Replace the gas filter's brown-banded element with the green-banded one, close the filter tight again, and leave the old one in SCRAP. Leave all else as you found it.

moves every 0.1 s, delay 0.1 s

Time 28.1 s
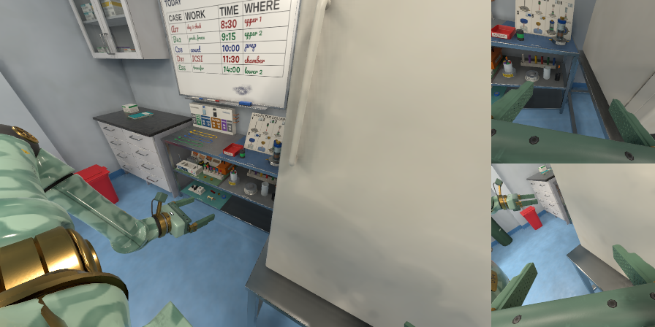C534 R561606262451539578586510549110e572610154 L462617350563532571575500434110e392536312 E534533

hold
B500501500
B500503500
B500505500
B499508500
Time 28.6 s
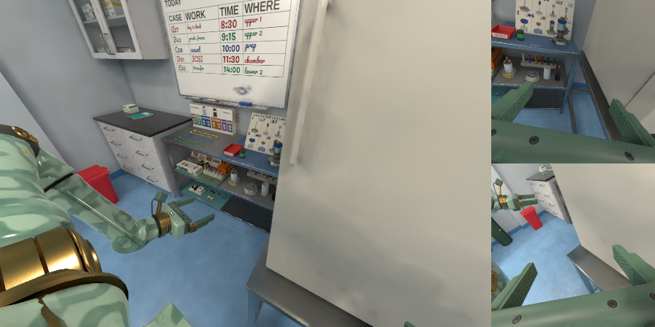C534 R561606262451539578586510549110e572610154 L462617350563532571575500434110e392536312 E534533

B499511500
B499514499
B499517499
B499519500
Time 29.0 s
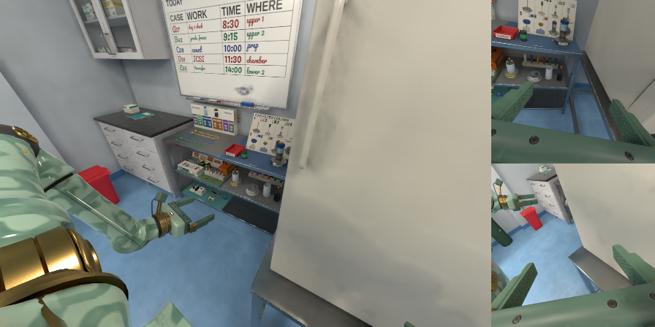C534 R561606262451539578586510549110e573610153 L462617350563532571575500434110e393536312 E534533

B499522500
B499525499
B499527499
B499529499
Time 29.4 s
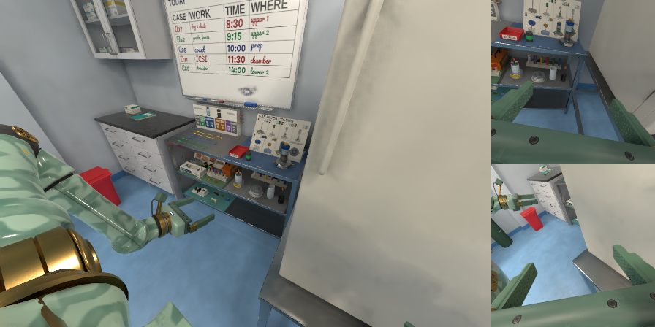C534 R561606262451539578586510549110e574610153 L462617350563532571575500434110e393536312 E534533

B498532499
B498534499
L499500500 B498536499
B498538499
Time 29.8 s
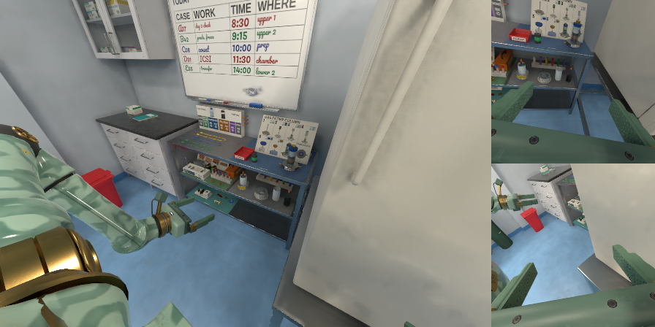C534 R561606262451539578586510549110e574610153 L462617350563532571575500434110e394536311 E534533

B498540499
B498542499
B498544499
B498545499
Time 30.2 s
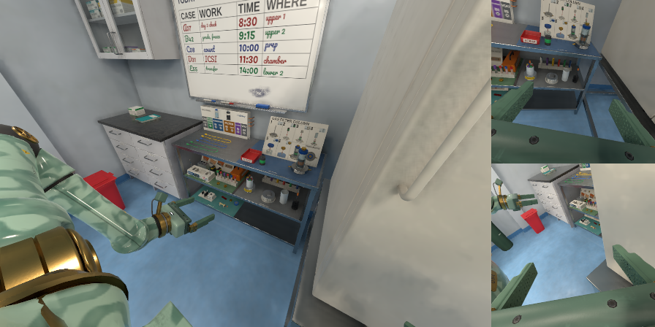C534 R561606262451539578586510549110e574610153 L462617350563532571575500434110e394536311 E534533

B497547499
B497548499
B498549499
B498550499
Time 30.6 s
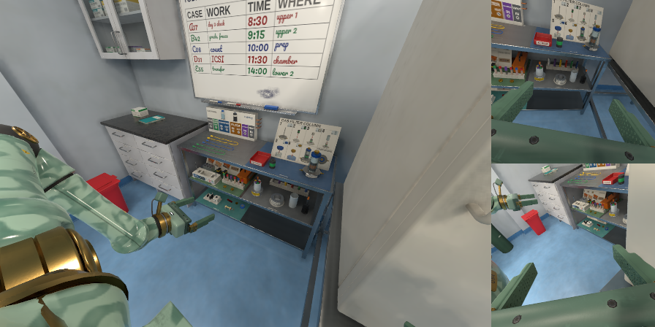C534 R561606262451539578586510549110e575611152 L462617350563532571575500434110e395536311 E534533

B497551499
B497552498
B497552498
B497553499
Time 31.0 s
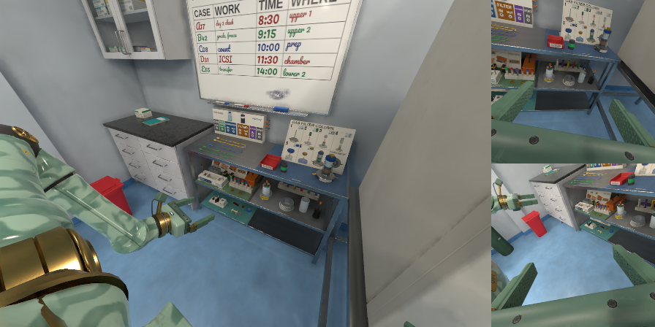C534 R561606262451539578586510549110e575611152 L462617350563532571575500434110e395536311 E534533

B498553499
B498554499
B497553499
B497553498
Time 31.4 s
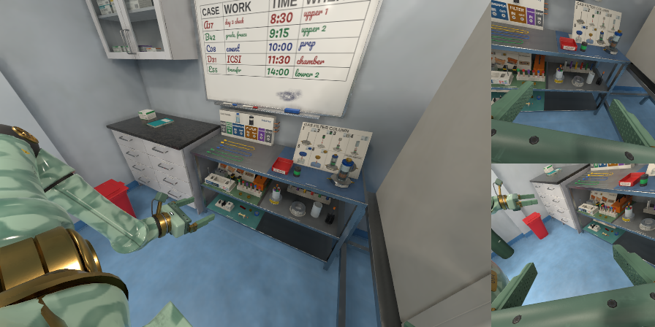C534 R561606262451539578586510549110e575610152 L462617350563532571575500434110e395536311 E534533

B497552498
B497553499
B498552499
B498551499
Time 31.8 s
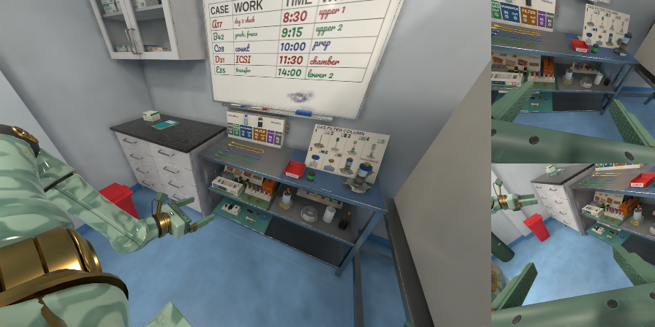C534 R561606262451539578586510549110e575610152 L462617350563532571575500434110e395536311 E534533

B497549499
B497550499
B498548498
B498547498
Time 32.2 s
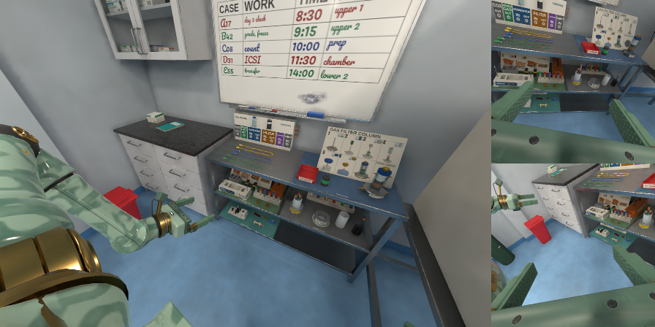C534 R561606262451539578586510549110e575611153 L462617351563532571575500434110e394536311 E534533

B498545499
B498543499
B497542499
B497540499
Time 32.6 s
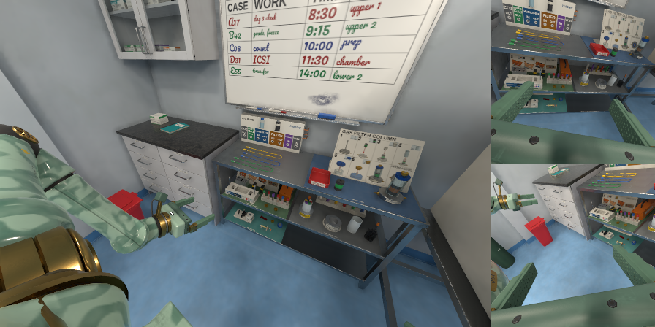C534 R561606262451539578586510549110e574610153 L462617350563532571575500434110e394536311 E534533

B498538499
B499536499
B499534499
B498532499
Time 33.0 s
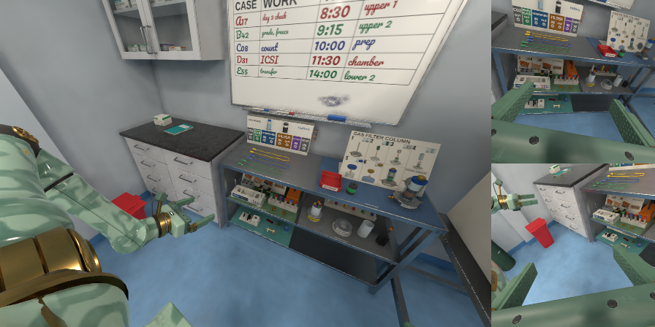C534 R561606262451539578586510549110e574610153 L462617350563532571575500434110e394536311 E534533

B498530500
B498527500
B499524499
B499522499
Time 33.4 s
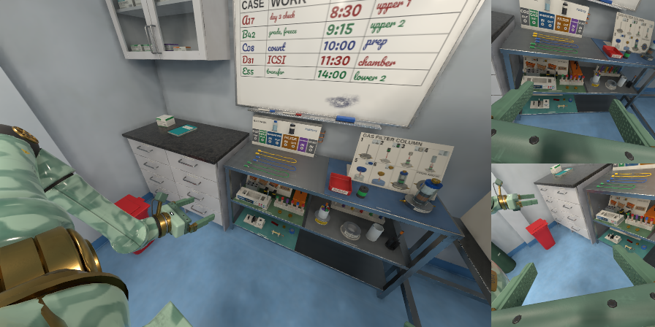C534 R561606262451539578586510549110e574610153 L462617350563532571575500434110e394536312 E534533

B499520500
B499517500
B499514499
B500511499
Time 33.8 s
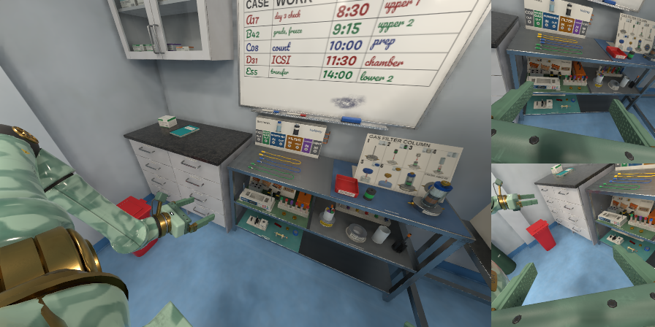C534 R561606262451539578586510549110e573610153 L462617350563532571575500434110e393536312 E534533

B500508500
B500506500
hold
hold
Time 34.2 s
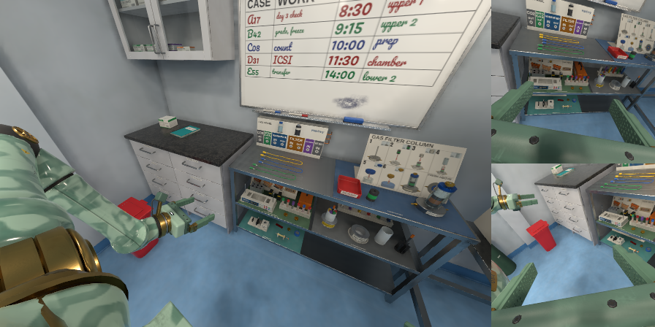C534 R561606262451539578586510549110e573610154 L462617350563532571575500434110e392536312 E534533

hold
E497500
E483502
E456504
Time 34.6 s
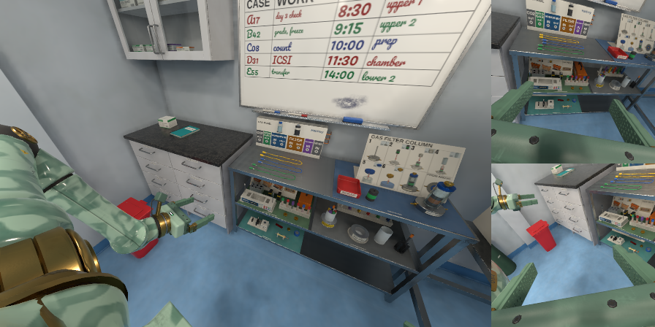C534 R561606263450539578586510550110e573610154 L461617350562532571575500434110e392536312 E534533

E423507
E392510
E368512
E354513
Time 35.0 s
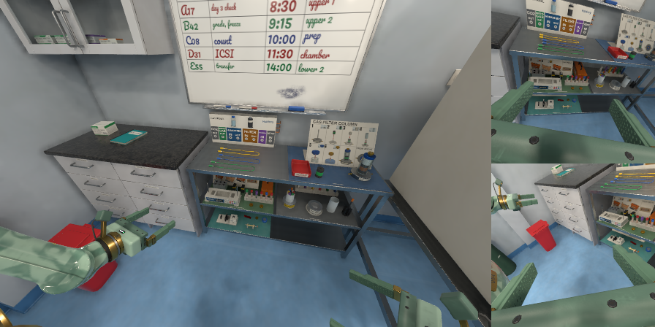C536 R545605281427539557564510576110e593610183 L422616330535532588593500463110e369536271 E515535

E351514
E359513
E378511
E407508
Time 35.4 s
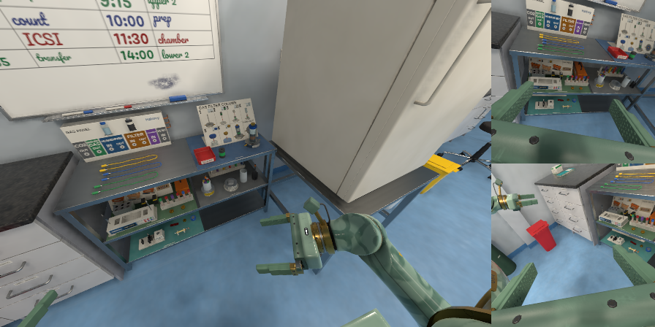C539 R504604298408539503507510599110e601608246 L376615265476532592597500525110e368534185 E478539

E442505
hold
hold
hold
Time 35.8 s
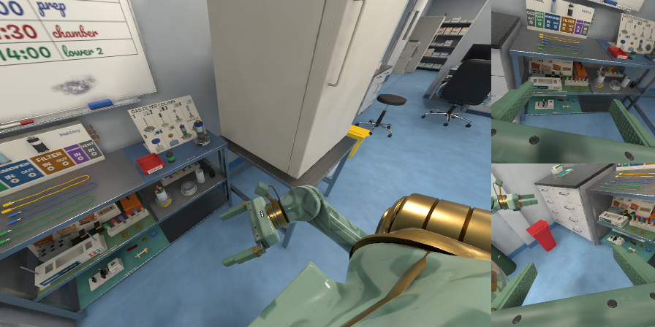C541 R486603296410539479482510598110e592608272 L370615232453532583587500549110e383534153 E463540

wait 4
R500499500
R498497501498501501500
R495495502495502503500e498501503
R493492504492502505500e499500507
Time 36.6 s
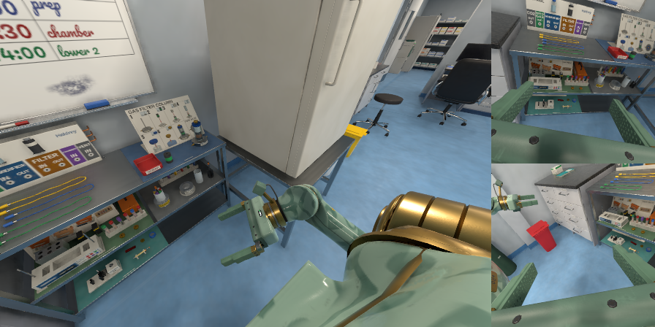C541 R485603296410538478481511598110e591608272 L370615231453532582587500550110e384534152 E463540

R491488507489503506500e497500508
R488484509486504507500e495501509
R486481511483505508500e494501511
R486478515479506510500e494501512
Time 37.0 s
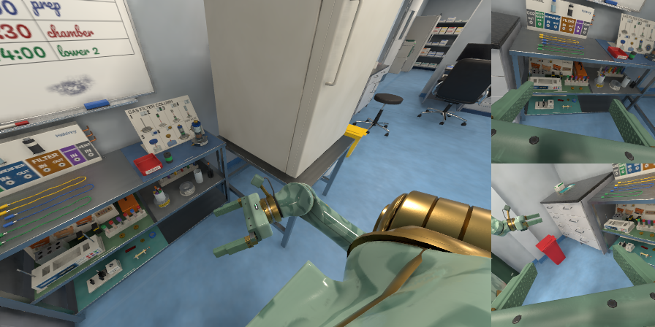C541 R481598299406527477484525595110e590608276 L370615231453532582587500550110e384534152 E463540

R486476520476507511500e493501513
R485473525472508512500e492501515
R485471530468508513500e491501517
R487471538465508513500e490500519
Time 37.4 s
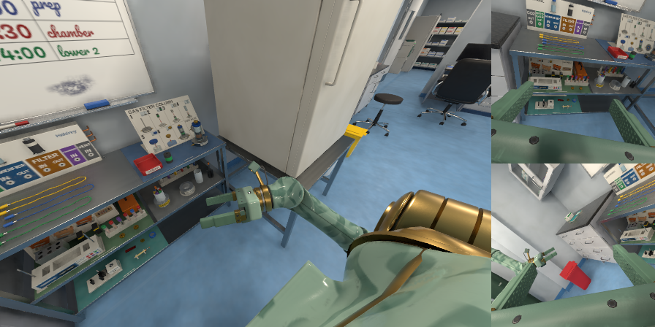C541 R474587308402504481487556582110e587609283 L370615231453532582587500550110e384534152 E463540

R489472545462508513500e489498519
R491474552458509514500e489497520
R493477560454509515500e488497521
R496483567452510515500e488495522
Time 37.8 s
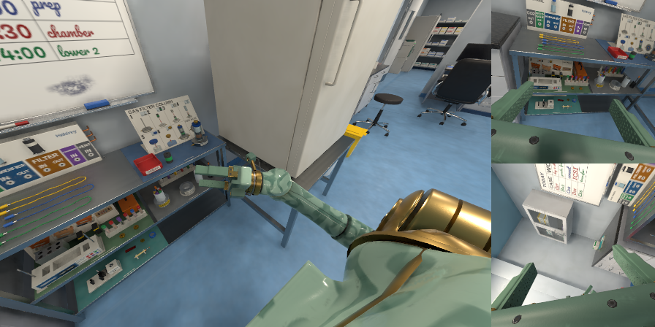C541 R469575327402478499480589540110e582608292 L370615231453532582587500550110e384534152 E463540

R499490573450511515500e488493522
R503499577448511516500e488492523
R507508579447512517500
R511518581446514517500
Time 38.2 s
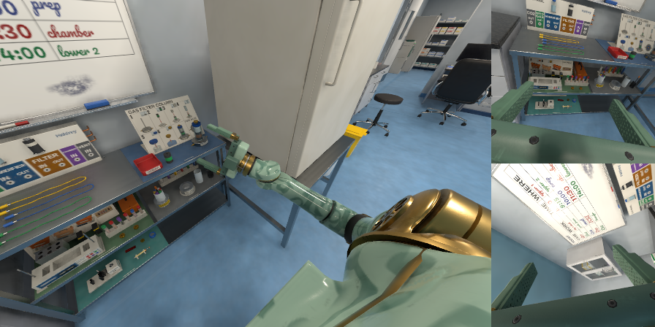C541 R469571363413469539455583467110e575604305 L370615231453532582587500550110e384534152 E463540

R515526578446517517500
R520534573446519518500e491483525
R525541565447521518500e492481525
R529544556449523518500e492481523
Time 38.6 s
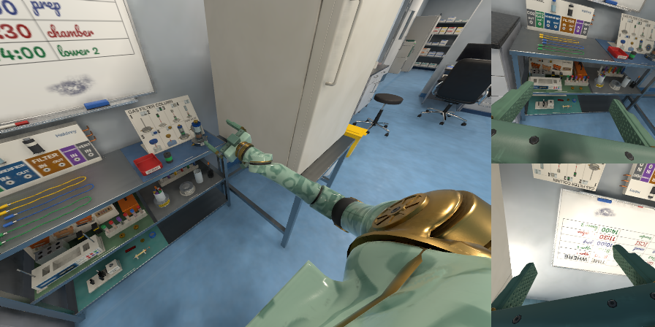C541 R475581392430490571430532436110e572599313 L370615231453532582587500550110e384534152 E463540

R532546545451525517500e492481521
R535545534453527516500e492480520
R537543523456528514500e493479519
R537538513459529513500e493479518
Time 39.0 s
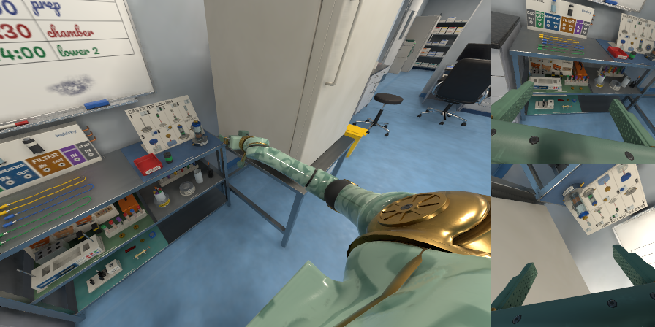C541 R489601413457533584411469466110e568591322 L370615231453532582587500550110e384534152 E463540

R536532504462530511500e493479516
R535525497464530509500e494479515
R533518491467529508500e495480513
R530512487471527506500e496481511
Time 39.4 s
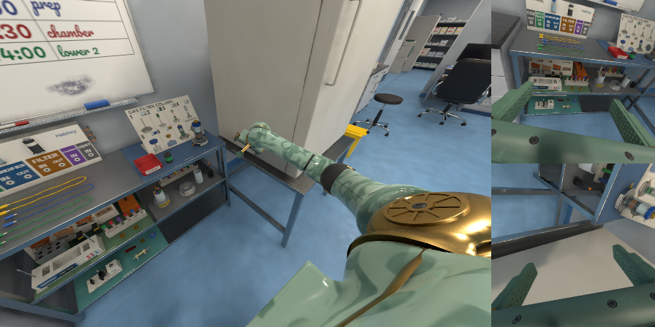C541 R504616416482573566418451531110e566583329 L370615231453532582587500550110e384534152 E463540

R527506485474525505500e497481510
R525501483476523504500e497482509
R522497483478521502500e497483508
R519494484481519501500e497484507
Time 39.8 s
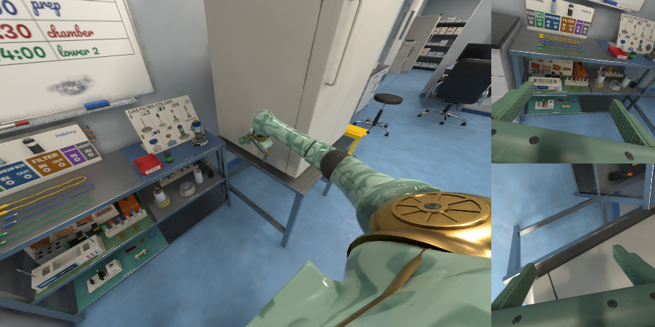C541 R517619409495593537443467575110e565575333 L370615231453532582587500550110e384534152 E463540

R516492485484517501500e498486506
R514491486486514501500e498488505
R512491488488511500500e498490504
R510492491490509500500e499491503
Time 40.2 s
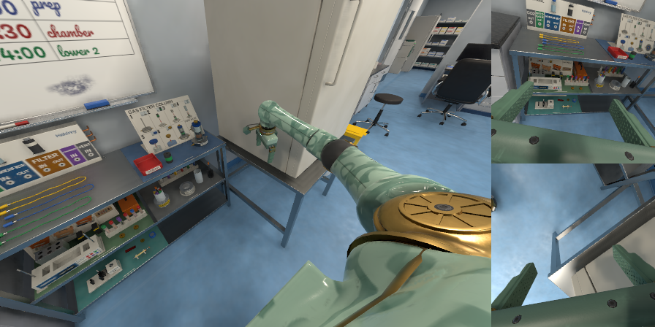C541 R524616403499599514466487593110e565569335 L370615231453532582587500550110e384534152 E463540

R508493493492508500500
R506494495494506500500
R504495496497504500500
hold
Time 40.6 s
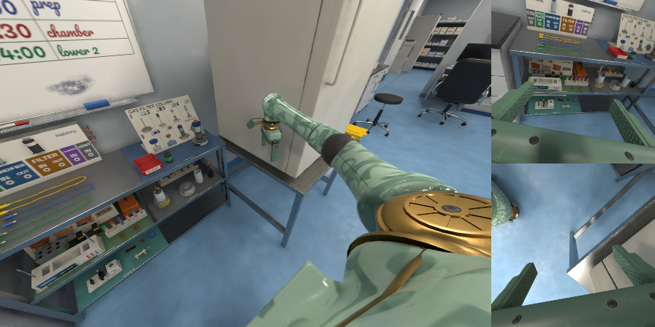C541 R528613399500600501477499597110e564565337 L370614231453532582587500550110e384534152 E463540

R501499499499500500500
hold
hold
hold
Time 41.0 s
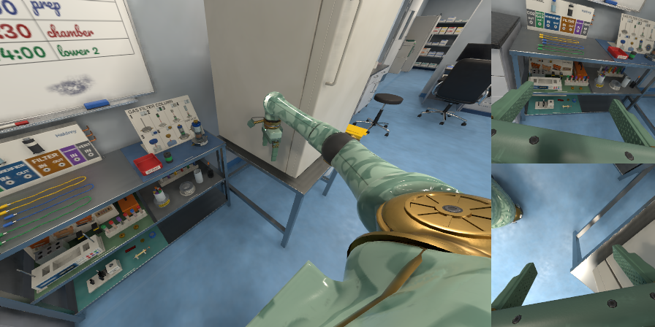C541 R528612399500600500479500598110e564565337 L370614231453532582587500550110e384534152 E463540

B501500500
B503501500
B504501500
B506501500
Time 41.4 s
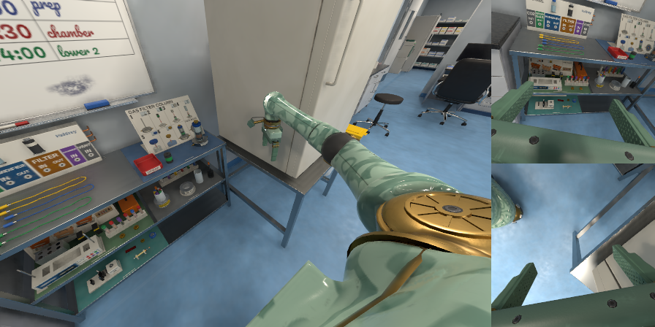C541 R528612399500600500479500598110e564565337 L370614231453532582587500550110e384534152 E463540

B507501500
B509502500
B511502500
B512502500
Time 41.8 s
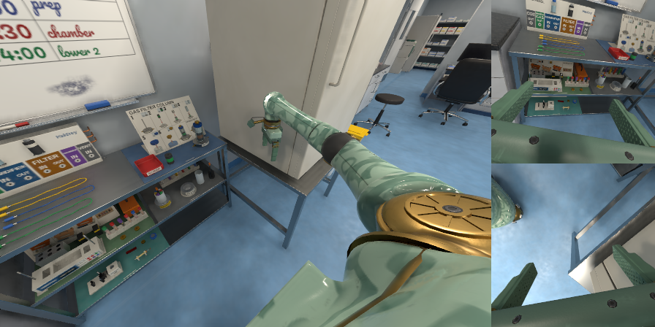C541 R528612399500600500479500598110e564565337 L370614231453532582587500550110e384534152 E463540

B513503500
B515503499
B517503499
B518503500
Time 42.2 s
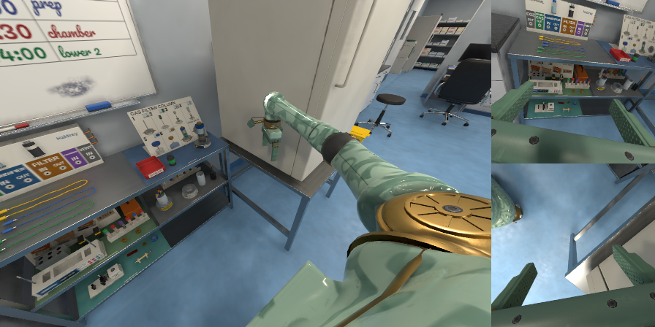C541 R528612399500600500479500598110e565565336 L370614231453532582587500550110e385534152 E463540

B519503500
B521504500
B522504500
B523504500
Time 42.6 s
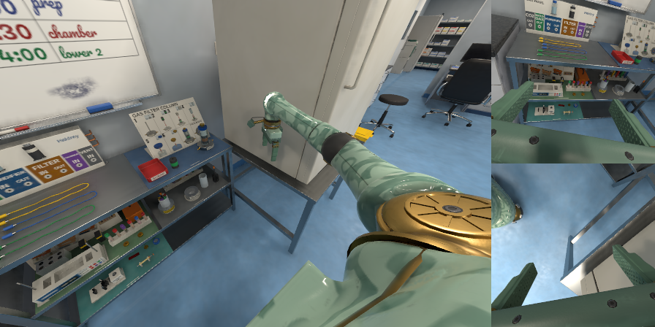C541 R528612399500600500479500598110e565565336 L370614231453532582587500550110e385534152 E463540

B524505499
B525505499
B526505500
B527505500
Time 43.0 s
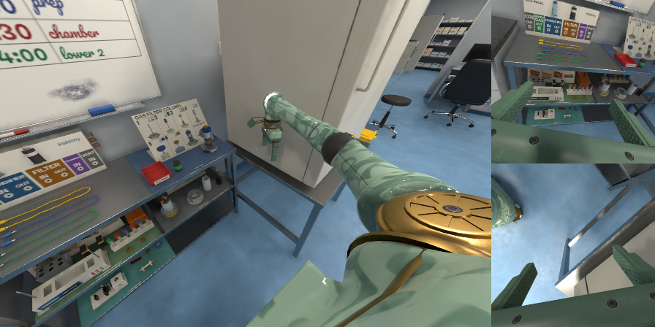C541 R528612399500600500479500598110e565565336 L370614231453532582587500550110e385534152 E463540

R500500500 B529505499
B530505499
B530505500
B530505500
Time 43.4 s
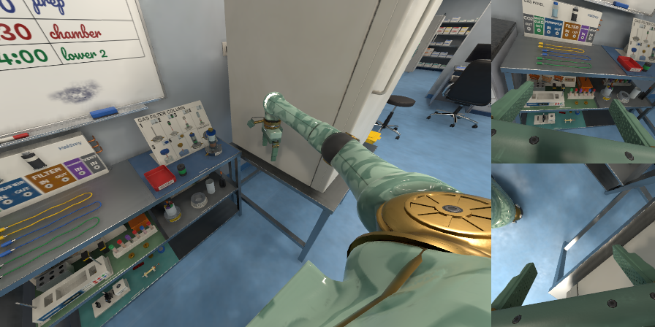C541 R528612399500600500479500598110e565565336 L370614231453532582587500550110e385534151 E463540

B531506500
B531506500
B532506499
B532506499
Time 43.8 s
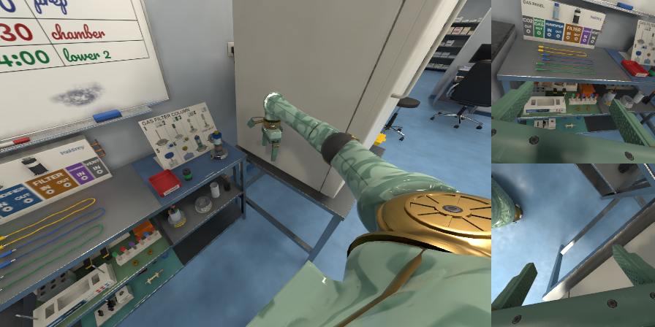C541 R528612399500600500479500598110e566565336 L370615231453532582587500550110e385534151 E463540

B533506500
B533506500
B533506499
B533506499
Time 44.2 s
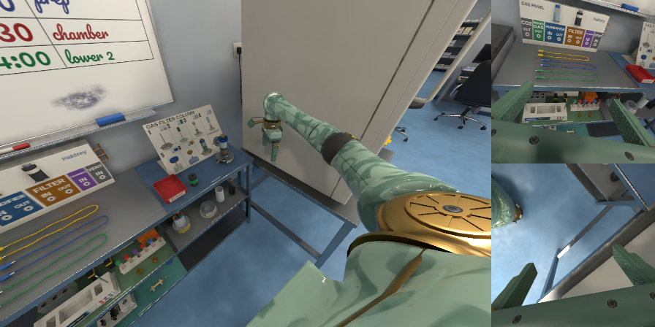C541 R528612399500600500479500598110e566565336 L370615231453532582587500550110e385534151 E463540

B533506500
B533506500
B533506499
B532506499
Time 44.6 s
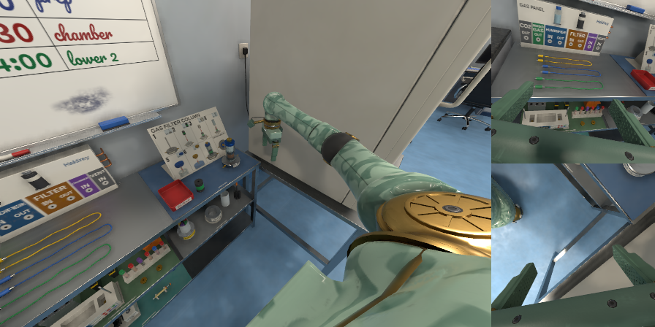C541 R528612399500600500479500598110e565565336 L370614231453532582587500550110e385534151 E463540

B532506500
B532506500
B531506499
B530505499
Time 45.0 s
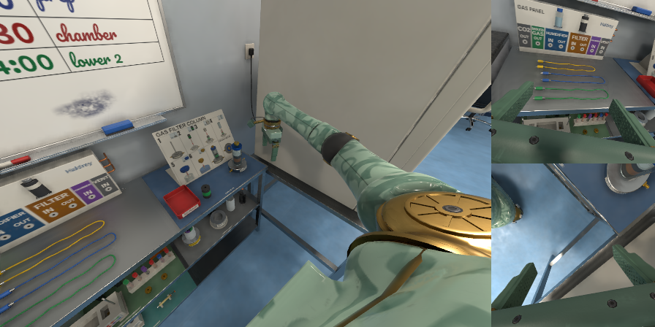C541 R528612399500600500479500598110e565565336 L370614231453532582587500550110e385534151 E463540

B530505500
B529506500
B529506500
B528505500
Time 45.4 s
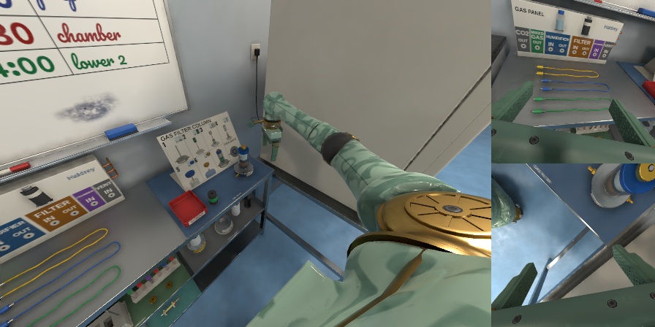C541 R528612399500600500479500598110e565565336 L370614231453532582587500550110e385534151 E463540

B526504499
B525504499
B525505500
B524505500
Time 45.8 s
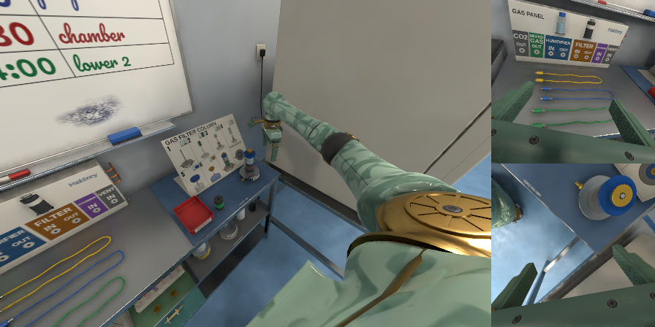C541 R528612399500600500479500598110e565565336 L370614231453532582587500550110e385534151 E463540

B522504500
B521504500
B520504499
B518503499
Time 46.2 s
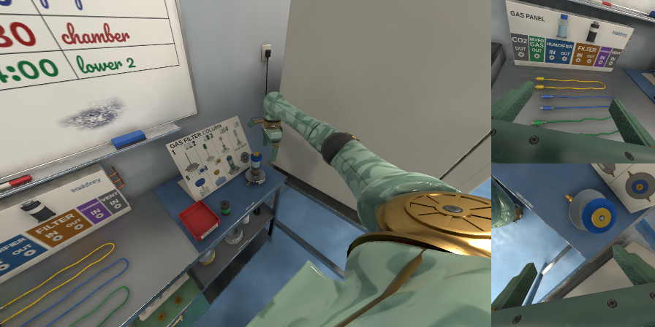C541 R528612399500600500479500598110e565565336 L370614231453532582587500550110e385534152 E463540

B516503500
B515503500
B514502500
B513502500
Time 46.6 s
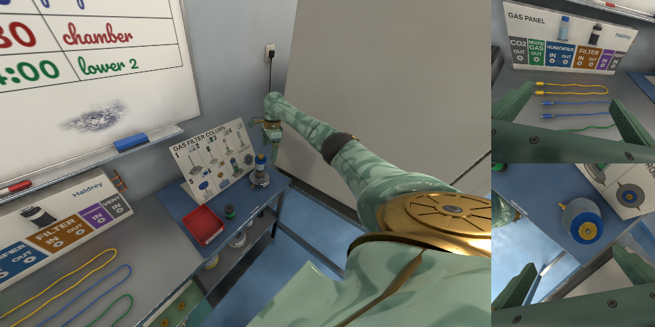C541 R528612399500600500479500598110e565565336 L370614231453532582587500550110e385534152 E463540

B511502500
B509502500
B508502500
B507501500
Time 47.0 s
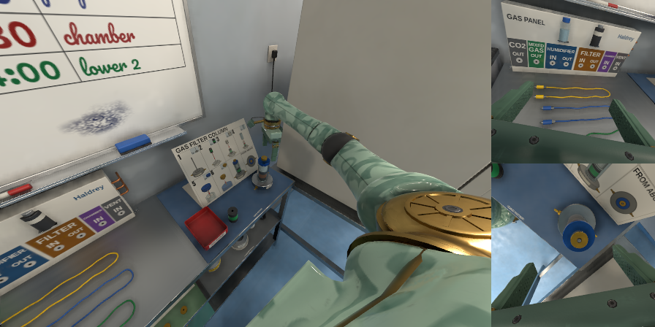C541 R528612399500600500479500598110e565565337 L370614231453532582587500550110e384534152 E463540

B505500500
hold
B501501500
hold
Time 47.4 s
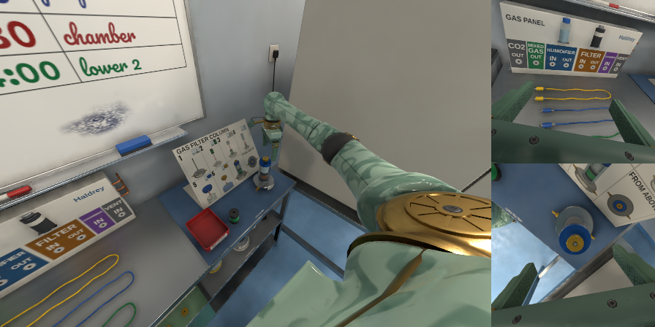C541 R528612399500600500479500598110e564565337 L370614231453532582587500550110e384534152 E463540

hold
hold
hold
hold
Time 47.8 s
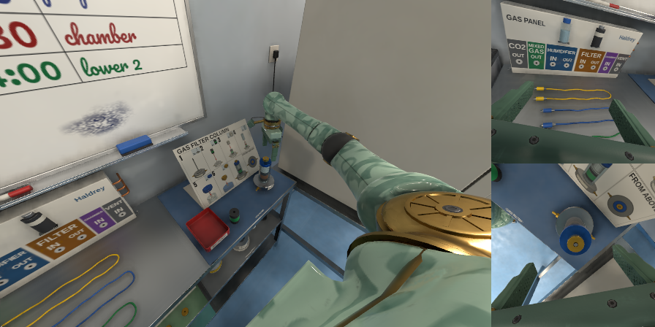C541 R528612399500600500479500598110e564565337 L370614231453532582587500550110e384534152 E463540

hold
R497505501500500500460
R494512502500500500460
R494520502500500500460
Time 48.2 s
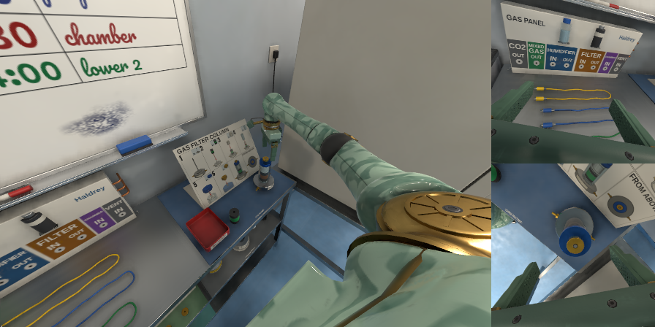C541 R527614399500600500479500598086e563565337 L370614231453532582587500550110e384534152 E463540

R496525502500500500471
R498522501
R499515500
R501507500
